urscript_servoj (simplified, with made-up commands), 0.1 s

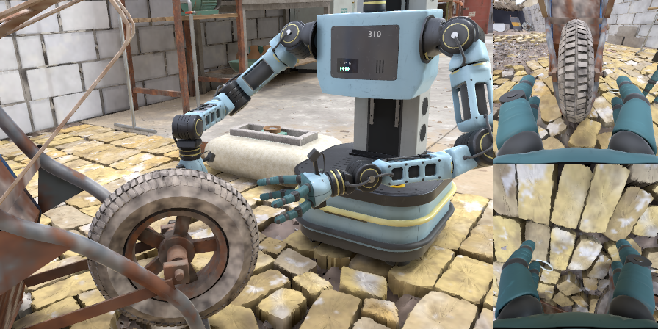R joints 28 44 -34 85 50 -90 -70, 480 -330 217, 0 0 -100, 0 100 0, 112, tips 19 -66 131, 19 66 131, -19 66 131, -19 -66 131. L joints 13 23 -43 95 18 -8 98, 557 -5 325, 76 -63 -14, -64 -77 0, 112, tips 19 66 131, 19 -66 131, -19 -66 131, -19 66 131. Torso joints 144. Camera 1303 542 722, -73 -60 -32, -62 78 -5
right: servoj([0.4840, 0.7681, -0.5929, 1.4913, 0.8796, -1.5624, -1.2182])
right: rq_move(0)
right: set_thumb([0.019, -0.066, 0.131])
right: set_index([0.019, 0.066, 0.131])
right: set_middle([-0.019, 0.066, 0.131])
right: set_ring([-0.019, -0.066, 0.131])
left: servoj([0.2346, 0.3956, -0.7418, 1.6552, 0.3105, -0.1335, 1.7088])
left: rq_move(0)
left: set_thumb([0.019, 0.066, 0.131])
left: set_index([0.019, -0.066, 0.131])
left: set_middle([-0.019, -0.066, 0.131])
left: set_ring([-0.019, 0.066, 0.131])
set_torso([0.144])

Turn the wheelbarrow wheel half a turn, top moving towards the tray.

right: servoj([0.4791, 0.7657, -0.5924, 1.4884, 0.8758, -1.5571, -1.2197])
left: servoj([0.2321, 0.3941, -0.7428, 1.6494, 0.3104, -0.1271, 1.7057])
set_torso([0.119])
